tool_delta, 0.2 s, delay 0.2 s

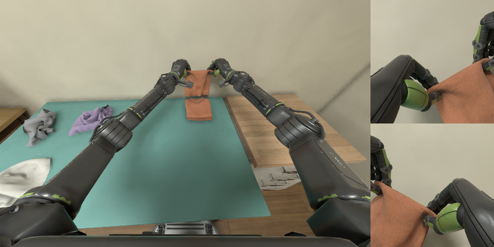R 139 321 693, -45 57 69, -19 -81 55, 4, tips 16 34 125, 20 53 126, 3 52 127, -12 47 122, -27 49 109. L 17 322 686, 38 57 73, -13 81 -57, 2, tips 17 -35 124, 22 -52 126, 4 -51 126, -13 -47 122, -28 -49 109. Base. Head 0 48. Camera 1370, 0 74 67, 100 0 0

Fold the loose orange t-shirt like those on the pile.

R498475514500500500496t501520493i499486495m501494497r500500500l500500500 L498527516500500500498t500482494i498511495m500505497r500500500l500499500 B500500500 E501500
